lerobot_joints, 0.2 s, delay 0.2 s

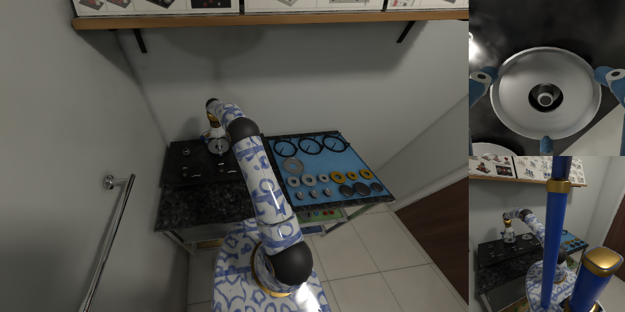R joints -14 56 1 56 -2 67 10, 657 148 112, 1 -1 -100, 100 9 1, 117, tips 0 -68 148, 58 32 147, -57 32 147. Torso joints 577. Base. Camera 17 141 757, 64 -9 -76, -13 -99 0
{"j1.pos": -13.7, "j2.pos": 56.2, "j3.pos": 1.1, "j4.pos": 56.3, "j5.pos": -1.8, "j6.pos": 67.2, "j7.pos": 10.1, "grip.pos": 82, "thumb_x.pos": 0.0, "thumb_y.pos": -67.9, "thumb_z.pos": 147.6, "index_x.pos": 57.8, "index_y.pos": 32.2, "index_z.pos": 147.1, "middle_x.pos": -57.0, "middle_y.pos": 32.4, "middle_z.pos": 147.4, "t1.pos": 576.5, "forward.pos": 0.0, "left.pos": 0.0, "turn_left.pos": 0.0}

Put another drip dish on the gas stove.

{"j1.pos": -13.5, "j2.pos": 57.5, "j3.pos": 1.1, "j4.pos": 56.9, "j5.pos": -1.8, "j6.pos": 65.1, "j7.pos": 10.0, "grip.pos": 72, "thumb_x.pos": 0.0, "thumb_y.pos": -55.2, "thumb_z.pos": 149.3, "index_x.pos": 40.6, "index_y.pos": 21.7, "index_z.pos": 148.1, "middle_x.pos": -40.7, "middle_y.pos": 22.9, "middle_z.pos": 148.4, "t1.pos": 576.6, "forward.pos": 0.0, "left.pos": 0.0, "turn_left.pos": 0.0}
